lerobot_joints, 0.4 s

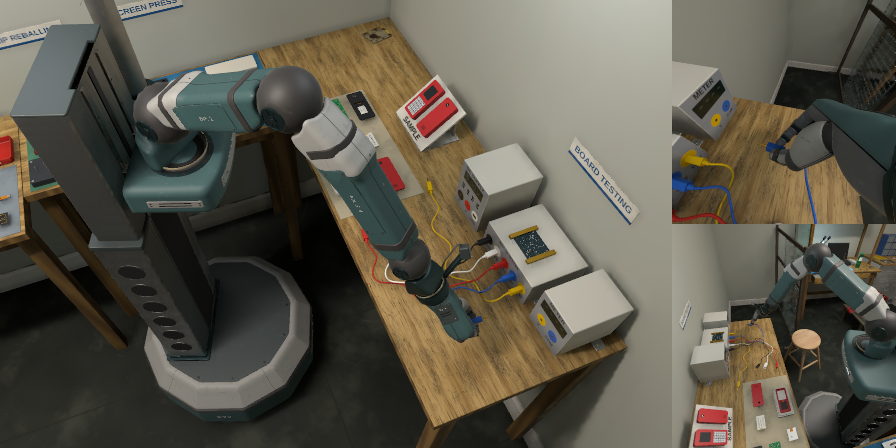R joints 30 55 93 -5 62, 651 -301 876, 50 32 -80, 22 -94 -24, 0, tips 16 36 124, 16 57 125, 7 46 63. Torso joints 692. Base. Camera 394 -763 1908, -1 56 -83, 100 -1 -2
{"j1.pos": 30.2, "j2.pos": 54.6, "j3.pos": 92.7, "j4.pos": -5.3, "j5.pos": 62.0, "grip.pos": 0, "thumb_x.pos": 16.3, "thumb_y.pos": 35.8, "thumb_z.pos": 124.1, "index_x.pos": 16.1, "index_y.pos": 56.7, "index_z.pos": 125.4, "middle_x.pos": 6.9, "middle_y.pos": 45.6, "middle_z.pos": 62.8, "t1.pos": 691.5, "forward.pos": 0.0, "left.pos": 0.0, "turn_left.pos": 0.0}

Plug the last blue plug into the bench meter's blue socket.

{"j1.pos": 30.7, "j2.pos": 64.1, "j3.pos": 72.5, "j4.pos": 7.9, "j5.pos": 61.4, "grip.pos": 1, "thumb_x.pos": 18.8, "thumb_y.pos": 56.9, "thumb_z.pos": 116.0, "index_x.pos": 19.9, "index_y.pos": 36.6, "index_z.pos": 116.6, "middle_x.pos": 6.9, "middle_y.pos": 45.6, "middle_z.pos": 62.7, "t1.pos": 691.5, "forward.pos": 0.0, "left.pos": 0.0, "turn_left.pos": 0.0}
